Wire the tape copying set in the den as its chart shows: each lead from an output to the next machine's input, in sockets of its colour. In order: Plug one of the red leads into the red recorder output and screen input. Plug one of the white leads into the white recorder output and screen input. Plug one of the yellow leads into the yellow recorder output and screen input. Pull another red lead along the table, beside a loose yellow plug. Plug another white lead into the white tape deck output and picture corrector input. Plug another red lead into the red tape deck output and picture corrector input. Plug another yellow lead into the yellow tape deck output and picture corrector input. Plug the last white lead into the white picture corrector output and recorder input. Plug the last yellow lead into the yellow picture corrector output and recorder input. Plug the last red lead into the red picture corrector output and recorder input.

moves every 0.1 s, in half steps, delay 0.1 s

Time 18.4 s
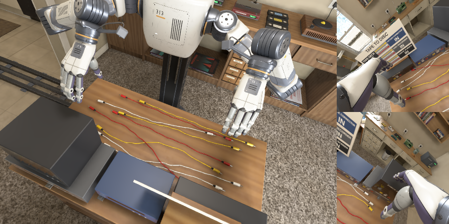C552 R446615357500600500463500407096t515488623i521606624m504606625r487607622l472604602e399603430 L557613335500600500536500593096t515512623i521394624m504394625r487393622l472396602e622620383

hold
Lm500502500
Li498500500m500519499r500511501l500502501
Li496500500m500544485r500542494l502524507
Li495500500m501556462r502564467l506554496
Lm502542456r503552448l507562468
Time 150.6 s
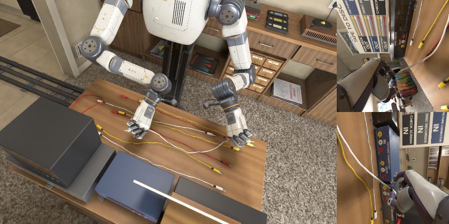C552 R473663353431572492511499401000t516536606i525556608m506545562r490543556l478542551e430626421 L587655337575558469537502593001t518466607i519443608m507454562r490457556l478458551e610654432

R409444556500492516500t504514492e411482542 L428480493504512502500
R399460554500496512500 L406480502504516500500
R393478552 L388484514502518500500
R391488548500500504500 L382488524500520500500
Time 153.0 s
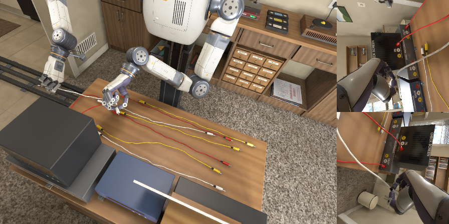C552 R383662393432566469549509413001t519535606i519557608m506545562r490543556l478542551e380593500 L461650361516568428597504526001t519466607i518443608m507454562r490457556l478458551e547657411

R537548471514462496500t500507497 L430522515510542512500
R537546469514462496500t500508496 L436526511512542510500
R541546469518464496500t501507496 L442528505516542510500
R545546465520464496500e497494426 L448532501518540510500
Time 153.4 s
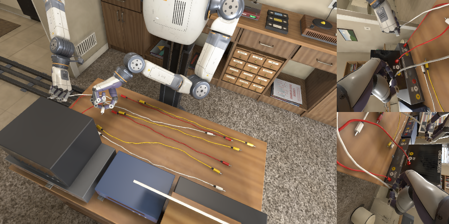C552 R391671387443571459570515430001t518535606i518557608m507545562r490543556l478542551e379596494 L447655365493573432600509499001t519465607i519444608m507454562r490457556l478458551e547656408

R549544461522464498500t501508496i502492495 L452534497520538508500
R547544459522464498500t501510495i502491494 L454538495520538508500
R545544457522466498500t501511494i502490493 L454540491522538508500
R537542457520472498500t501507496i501493496 L458542487520534508500
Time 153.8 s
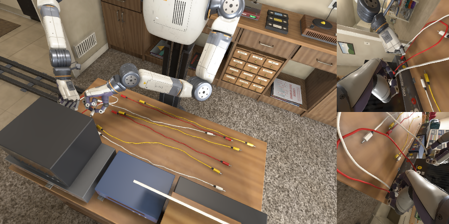C552 R401681379454578458584523451001t518535606i519557608m506545562r490543556l478542551e379594478 L436662365473580446596515475001t519465607i519443609m507454562r490457556l478458551e547652401

R523538460514480500500t501509496i502492496 L468540479514524506500
R509534466508490500500t501508496i502493496 L480534474508514504500
R500522482i501493496 L492520480
R500508494t500507497 Lt500487493i502511493
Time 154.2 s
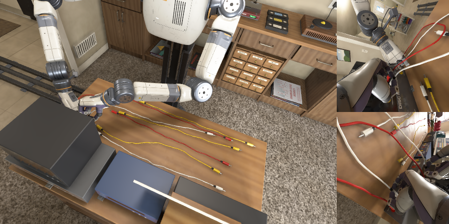C552 R404688372459582460589526463001t518535606i519557608m506545562r490543556l478542551e382595462 L430670361464583458591520463001t519465607i519443609m507454562r490457556l478458551e545647394

L500500498t500492496i501507496
hold
Lt500493496i497508495
hold
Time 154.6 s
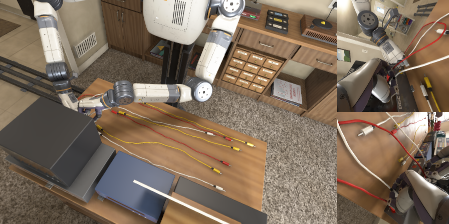C552 R404688372459582459589526463001t518535607i518557608m507545562r490543556l478542551e382595462 L430670361464583458591521463001t518465607i520443609m507454562r490457556l478458551e545646394

hold
R500500500
hold
hold
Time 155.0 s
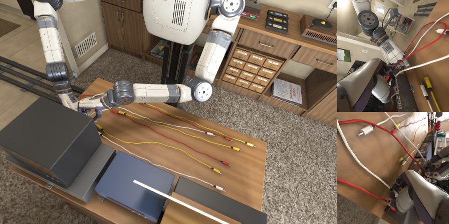C552 R404688372459582459589526463001t518535607i518557608m506545562r490543556l478542551e382595462 L430670361464583458591521463001t517466607i518443609m507454562r490457556l478458551e545646394

hold
hold
R500500500500498500500e500520510
Re500538524
Re503550528
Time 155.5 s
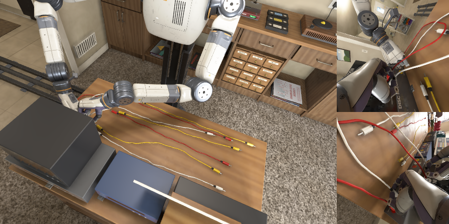C552 R405688372460582459590526464001t518535607i518557608m506545562r490543556l478542551e382598464 L430670361464583458591521463001t517465607i518443609m507454562r490457556l478458551e545647394

Re505548528
Re506548526
Re508548526
Re510548524
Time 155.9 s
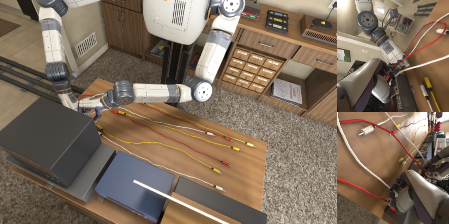C552 R404688372460582459590526464001t518535607i518557608m507545562r490543556l478542551e383605468 L430670361464583458591521463001t517466607i518443609m507454562r490457556l478458551e545646394

Re512548522
Re516550520
Re518550520
Re520550518
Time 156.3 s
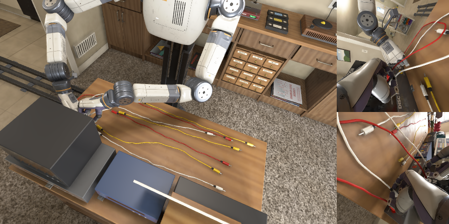C552 R405688372460582459590526464001t518535607i518557608m506545562r490543556l478542551e386617473 L430670361464583458591521463002t517466607i518443609m507454562r490457556l478458551e545646394

Re524554518
Re528556515
Re530556513
Re534556511
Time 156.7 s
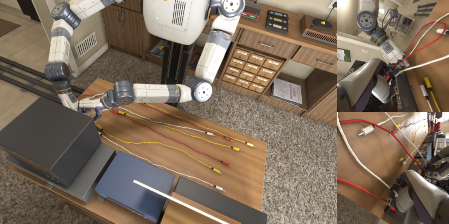C552 R404688372460582459590526464001t518535607i518557608m507545562r490543556l478542551e390625476 L430670361464583458591521463002t517466607i518443609m507454562r490457556l478458551e545647394

Re538556509
Re544558507 L500500500
Re550558503
Re554558499
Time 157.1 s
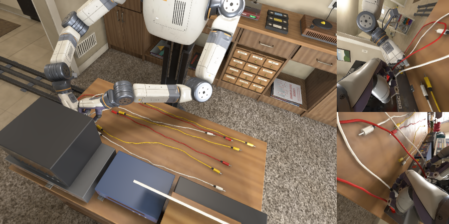C552 R404688372460582459590526464001t518535607i518557608m506545562r490543556l478542551e397636478 L430670361464583458591521463002t517466607i518443609m507454562r490457556l478458551e545647394

Re558558495
Rt501508496e560554493
Rt501507496
R500500500t501508496e520516496
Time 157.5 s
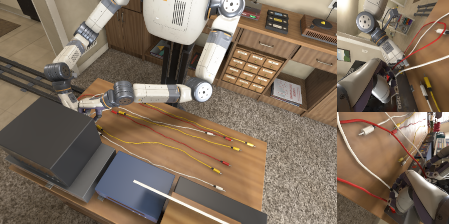C552 R404688372460582459590526464001t518535607i518557608m507545562r490543556l478542551e410648477 L430670361464583458591521463002t517466607i518443609m507454562r490457556l478458551e545647394

Rt501507496
R500500500
hold
hold
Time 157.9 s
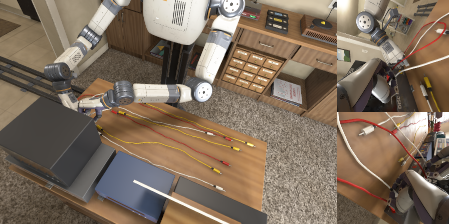C552 R404688372460582459590526464001t518535606i518557608m507545562r490543556l478542551e410649477 L430670361464583458591521463002t517466607i518443609m507454562r490457556l478458551e545647394

R498502496 L498500496
R494506488 L494498490
R492508480 L490498484
R492508480 L488498484
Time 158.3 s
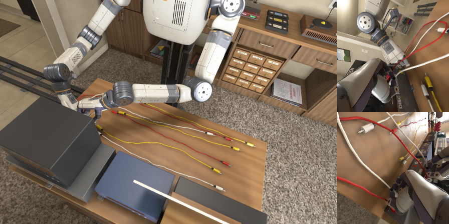C552 R403689370460582459590526464001t518535606i518556608m506545562r490543556l478542551e410648475 L429670359464583458591521463002t517466607i518443609m507454562r490457556l478458551e544646393

R494506484 L492498486
R496502488 L494498490
R498500492 L498498492
L498500496
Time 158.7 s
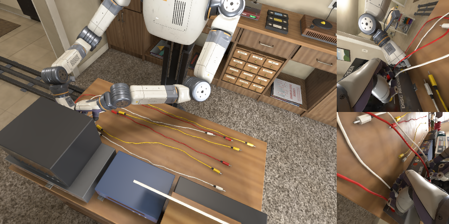C552 R402690367460582459590526464001t518535606i518556608m507545562r490543556l478542551e411648472 L427670357464583458591521463002t518466607i518443609m507454562r490457556l478458551e542644392

hold
hold
hold
R498498496 L500500498
R496496494 L500500496
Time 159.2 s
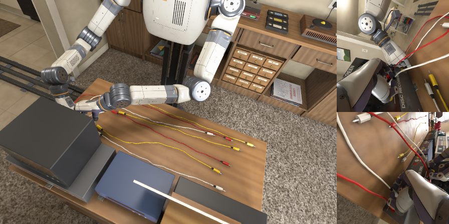C552 R402690367460582459590526464001t518535606i518556608m507545562r490543556l478542551e411648472 L427670357464583458591521463002t518466607i518443609m507454562r490457556l478458551e542644392

hold
L498500496
Rt500509496i502491496 Lt501490495i502510494
Rt500511495i502490495 Lt501488494i502511493m500500501
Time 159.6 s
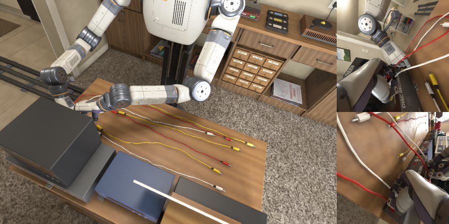C552 R402690367460582459590526464001t518535606i519557608m506545562r490543556l478542551e411648471 L427669357464583458591521463002t518466607i518443609m507454562r490457556l478458551e542644392

Rt501512494i503488493 Lt502487493i503513492
R498498494i502489493 L500502494t501485492i503515491
R496496488t501510495i502490494 L498502488t502483491i504516490
R494494486t501512494i502489493 L498502486
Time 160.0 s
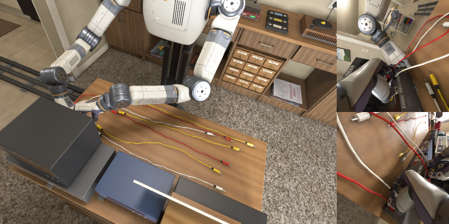C552 R402689366460582459590526464001t518535606i520556608m507545562r490543556l478542551e411648471 L427669357464583458591521463001t518466607i519443608m507454563r490457556l478458551e542644392

Rt500513493i500488492 L496502488
Rt501514492i503486491 Lt501483490
Rt501516491i503485490
hold
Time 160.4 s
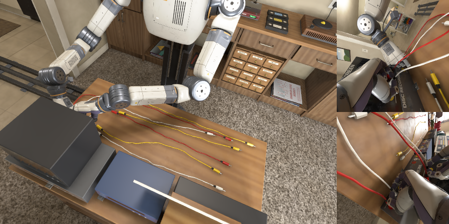C552 R401689365460582459590526464001t518535606i520557608m507545562r490543556l478542551e411647470 L427669356464583458591521463002t519466607i518444608m507454563r490457556l478458551e541643392

hold
R498500494
R496500492
hold
hold
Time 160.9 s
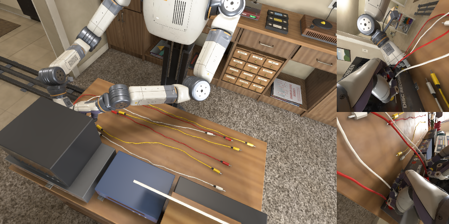C552 R401689365460582459590526464001t518535606i520557608m507545562r490543556l478542551e411647470 L427669356464583458591521463002t519466607i518444608m507454563r490457556l478458551e541643392

R498500496t501512494i501488493 L502504496t500487493i502512493
R500500502t500504498i500496498 L502504500t500495498i501504498
R502502504t500499500i500501500 L502504502t500501500i500499500
R502502506t499497500i497504500 L500504506t500504500i496496500
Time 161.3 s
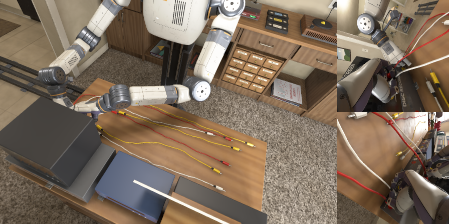C552 R402688365460582459590526464001t518535606i520557609m507545562r490543556l478542551e410647470 L427669356464583457591521463002t518466607i520444609m507454563r490457556l478458551e542644392

R504502510t500497500 L502502510i498496500
R506502514 L504502514
R508504516t499500500i499502500m500499502r500499501l500499501 L504502514t500499500i499497500m500500501r500501501l500500501
R506506514t500501500m500499506r500500503l500499503 L502504514t499498500m500501505r500502504l501502503
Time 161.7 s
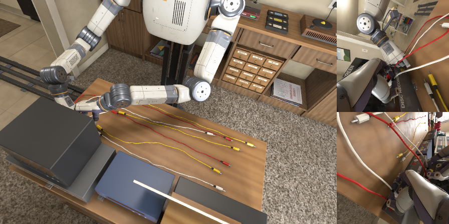C552 R403689368460582459590526464005t518532606i519560608m507545563r490543556l478541551e410648473 L428670358464583458591521463007t519469607i518440609m507454563r490457556l478458551e543645393

Rm500498507r500499505l500498506 Lm500502507r500501503l501502505
Ri499500499m500499507r500497505 Li500500499m500502508r500501506l500501503
Rm500500506r500498506l500499502 Lm500500506l500500502
Rt499500500l501500502 Lm500500502r500500502l500500502
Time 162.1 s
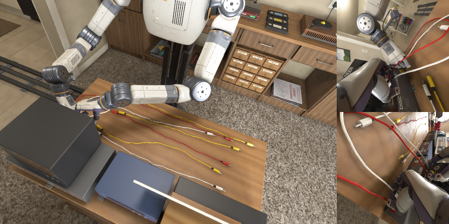C552 R403689369460582459590526464004t518533606i518561608m507543571r490540562l478539556e410648474 L428670359464583458591521463005t518468607i518439608m507457572r490459562l478460555e543645393

Lm500500502r500500502
Rt500504500i501495500m500500502r500500502l501500503 Lt500495499i501505500m500500502r500501504l501501504
hold
Rt500504500
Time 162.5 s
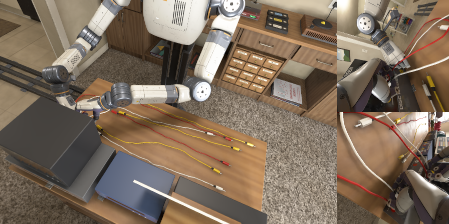C552 R403689369460582459590526464000t518535606i519558608m507543574r490540566l479539559e410648474 L428670359464583458591521463000t518465606i519442608m507456574r490460566l479461559e543645393

Ri500495500l500500501 Lt499500500i500505500
Ri500495500 Lt500504500i500505500
Rt500497500i500498500 Li500505500
Rt500505497i501494497m500500498r500500499l500500499 Li501505499
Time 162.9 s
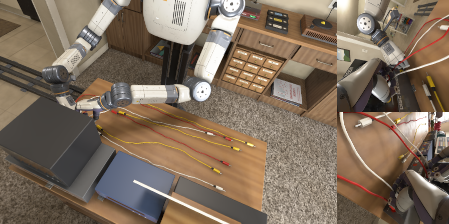C552 R403689369460582459590526464000t517536607i519554608m507543575r490540566l479539560e410648474 L428670359464583458591521463000t518467606i519447608m507456574r490460567l479461560e543645393

Rt502512493i503489492m500500497r500500497l500500497 Li501505499
Rt502518490i503485489m500500497 Li501505499
Rm500500497r500500497l501500497 Lt500493498i501505497m500500499r500500498l500500499
Ri503486491m500500497r500500497l501501498 Lt501488495i502508494m500500497r500500497l500500497
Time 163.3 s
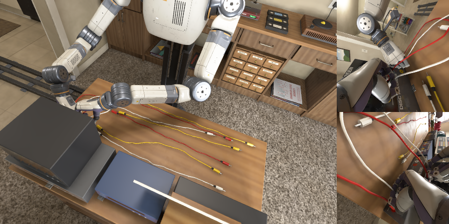C552 R403690369460582459590526464000t518538605i519552607m507543572r490540563l479539557e410648474 L428670359464583458591521463000t518468606i520451608m507456574r490460566l479461560e543645393

Rt502513493i503487493m500500497l501501498 Lt500490496i501507495l501500497
Rt501509495i501491495m500500497r500500497l500500498 Lt500491496m500500497r500500497
Rt500506497i501493497m500500497l500500498 Li502508495m500500497r500500497l501499497
Rt501507497m500500497r500500497l500500498 L500500500t500490496m500500497
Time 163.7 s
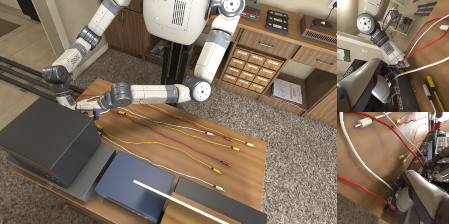C552 R403689369460582459590526464000t518538606i520552607m507543567r491540560l479540554e410648474 L428670359464583458591521463000t518465606i520450608m507456570r490460562l479461556e543645393

Rm500500497l500501498 Lm500500497r500500497
Rm500500497r499501498l500501498 Lm500500497r500500497l500500498
Li502509494m500500497l500500498
R498500496 L498500494m500500497r500499497l500500498
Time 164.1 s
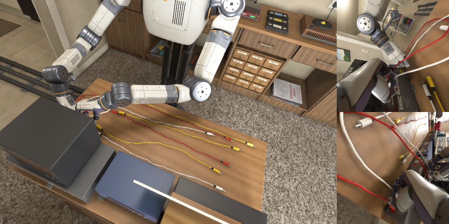C552 R403689369460582459590526464000t518538606i519553608m507543564r490541557l479541552e410648474 L428670359464583458591521463000t518465607i519450608m507456567r490460559l479460553e543645393

R496500490m500501499r500501499l500501499 L496498490m500500497l500499498
R496500486 L496498486t501489495i502510493
R494502484t501510495i502491495m500502499r500502499 L496500484t501488494i503511492m500499498r499499499
R494502484t501511494i502490494 L496502482t501486493i503512491l500499499
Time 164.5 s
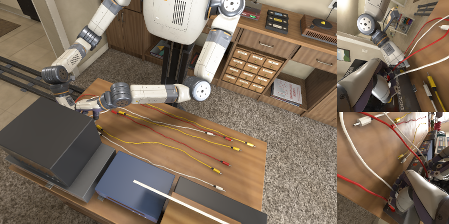C552 R403689368460582459590526464000t518538606i519552607m507544563r490542556l478542551e411648472 L427670358464583458591521463000t518465606i520450608m507456564r490459557l479459551e542644393

R492502484t501513493i502488493 L494500482t501484492i503514490r500499499
R494500484t502514492i503487492 L494500482t501483491i503515489r500498499
Rt502516492i503486491 Lt502482490i504516488
Rt502516491i503485490
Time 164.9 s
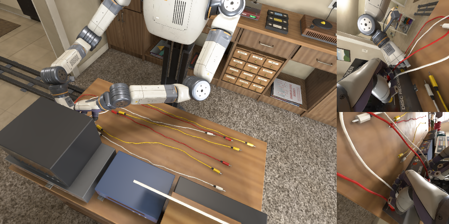C552 R402689367460582459590526464000t518538605i519552607m507545562r490543556l478542551e411648471 L427670357464583458591521463000t518465606i520450607m507455563r490457556l478458551e542644392

Ri503485491
hold
hold
R494500488
hold
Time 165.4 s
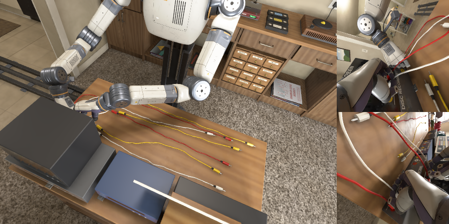C552 R402689367460582459590526464000t518538605i519552607m507545562r490543556l478542551e411648471 L427670357464583458591521463000t518465606i519450607m507455563r490457556l478458551e542644392

hold
hold
L496502484
L494502478
hold
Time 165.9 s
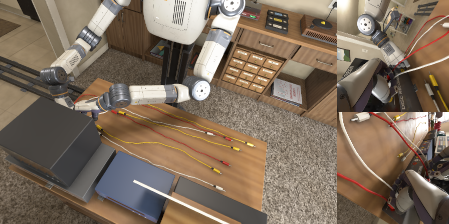C552 R402689366460582459590526464000t518538605i519552607m507545562r490543556l478542551e411648471 L427670357464583458591521463000t518465606i519450607m507455563r490457556l478458551e542644392

hold
hold
R496502492 L500500488
R498502498 L502500496
R500502502 L504502502
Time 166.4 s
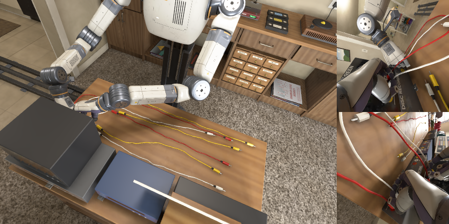C552 R402689367460582459590526464000t518538605i519552607m507545562r490543556l478542551e411648471 L427670357464583458591521463000t519465605i520450607m507455563r490457556l478458551e541644392

R502502504 L504502504
L504500504
Rt502515492i503487491 Lt501484492i503514490
Rt501510495i502491494r500501499 Lt500489494i502510493m500500499
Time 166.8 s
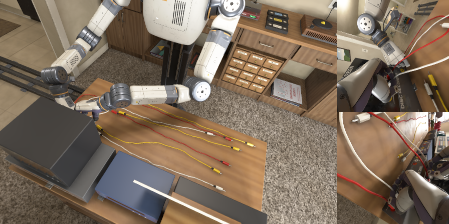C552 R402690367460582459590526464000t518538605i519552607m507545562r490543556l478542551e410648472 L427670358464583458591521463000t518463606i520451607m507455563r490457556l478458551e543645393

Rt500507497i501493496 Lt500493497i501507496
Lt500496498i501505497m500500501l500500501
Lm500501503r500501502l501501502
Lm500501504r500501503l501501503
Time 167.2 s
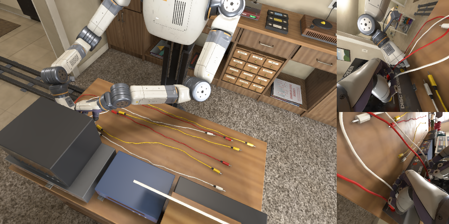C552 R402690367460582459590526464000t517538606i519552608m507545562r490544555l478542551e410648472 L428670358464583458591521463000t518464606i521451608m507455563r490457556l478458551e543644393

Lm500501504r500501503
R500500502 L500500504t500495498r500501502l500501502
Lm500500502r500501502l500501502
R500500504 L502500506m500500502
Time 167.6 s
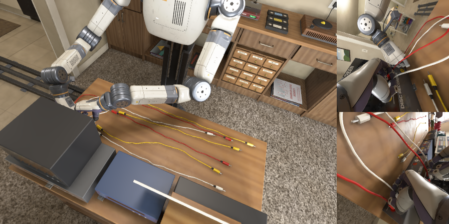C552 R402690367460582459590526464000t517538606i519552608m507545562r490544555l478542551e410648472 L427670358464583458591521463000t518464606i521451608m507456568r490459560l478460555e543645393

Lr500500502
Rt502509496 Lm499500502l501500501
Rt502510495i502490494
Rt502512494i502489493
Rt502514493i503487492 Ll500500501
Rt503515491i503486490
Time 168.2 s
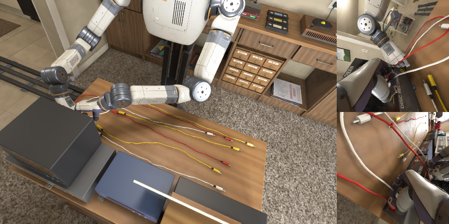C552 R402690367460582459590526464000t517538606i519552608m507545562r490544555l478542551e410648473 L428670358464583458591521463000t518464606i521451608m506456570r490459562l479460556e543645393

Rt502513493i502489492m500499501r500499501l500500501 L500500502t500496498i499503497m500500501r500501501
R500500500t501505497i501497497m500499505r500498503 L498500500t500499499i499497499m500500502r500500502l500500502
R500500498t500497500i499506499m499499506r500496507l501498505 L498500498t500503500i499491500m500500504r500501503
Rt501494501i499509500m499499507r500498509l501497507 Li498489500m500500502r500501503
Rt501494501i499509500m500500505r500499507 Lt500504500i498490500m500500502r500500502l500500502
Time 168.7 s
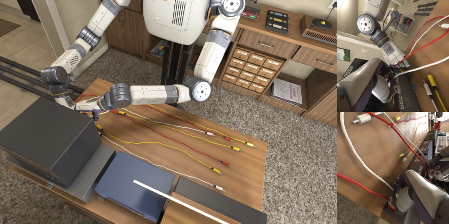C552 R402690367460582459590526464000t517537605i519555607m506544567r490540560l478541554e410648472 L427670358464583458591521463000t517465606i519445607m506456573r490459564l478461558e542644392

Ri499505501m500501504l500499504 Lt500502500r500500501
Ri500501500m500500502r500500502 Li500498500m500500501
R500494504t500495501i500502500m500500502 L502496504t500503500i500497500
R506480516i500502500l500500501 L506480516i500498500
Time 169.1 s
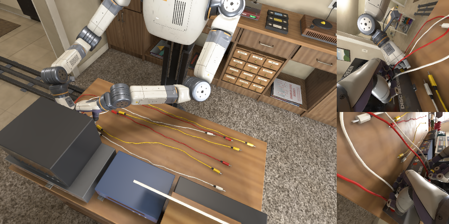C552 R402690367460582459590526464006t518532606i518562608m506544572r490540566l479539559e410648472 L427670358464583458591521463005t518468606i518438608m506456574r490460566l478461560e543644393

R511460528500502498500m500500502 L518466526500496498500
R511438534498506496500t500500499 L538460523500488494500
R507422536496512492500t500501499e489494532 L562464515498478488500
R505416530496514490500 L576474501498468484500
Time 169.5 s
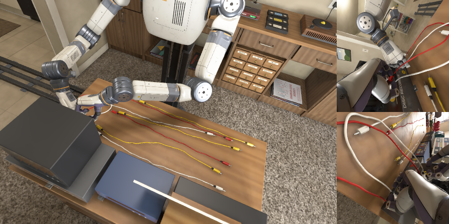C552 R404681372460582459589524462010t518529607i518564608m506544574r490540566l478539560e408647478 L432664362468584456593519468009t517470606i518436608m506456574r490460566l478461560e547647394

R500420524496516488500 L582484490498464484500
R498424518494518488500 L586490484498462482500
R502428516494520488500 L588492482498462482500e540502491
R512436512494522490500 L592494480498462484500e544500487
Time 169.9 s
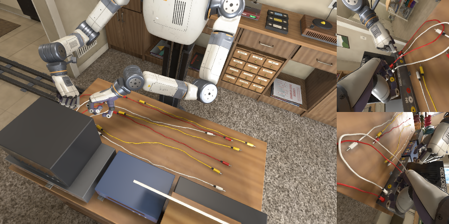C552 R404666377462584461586516451010t518529606i518564608m506544574r490540566l478539560e406645482 L449661360488585449599508490009t518470606i518436608m506456574r490460566l478461560e554650395

R524448506494526492500 L598498474498462486500
R532466499496528494500 L603506470500462490500
R536478493496528496500 L607512466500464494500e556520523
R540488491496530496500 L609516464500464496500e563522529
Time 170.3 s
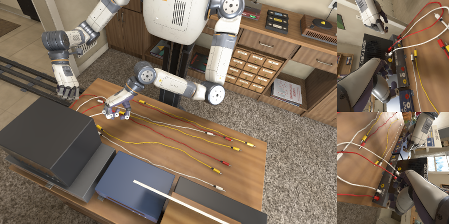C552 R409656378460584464577510436010t518529606i518564608m506544574r490540566l478539560e408647481 L469661355507585448599501515009t518470606i518436608m506456574r490460566l478461560e565652396

R546494489496530496500 L609516464500466498500e567518529
R550498487496532498500 L611516462500466498500
R550498487496532498500 L609516462500468500500
R552498487498534498500 L609516462500466498500
